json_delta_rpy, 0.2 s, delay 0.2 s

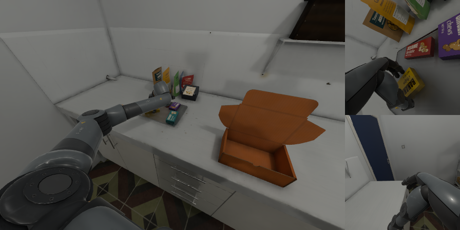R 267 -472 350, 74 -13 -66, -10 -99 9, 96, tips 17 -13 122, 29 106 123, 6 107 125, -18 107 121. L 675 434 33, -22 26 -94, -77 -64 0, 70, tips 17 -4 124, 28 -91 125, 6 -90 124, -13 -40 67. Base. Head 24 40. Camera 128 35 511, 70 32 -64, 41 -91 0

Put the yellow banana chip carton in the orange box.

{"left": {"grip": 0.61, "thumb": {"thumb_x": 0.3, "thumb_y": -2.1, "thumb_z": 0.0}, "index": {"index_x": -0.2, "index_y": 1.2, "index_z": 0.1}, "middle": {"middle_x": 0.0, "middle_y": 3.0, "middle_z": 0.0}}}
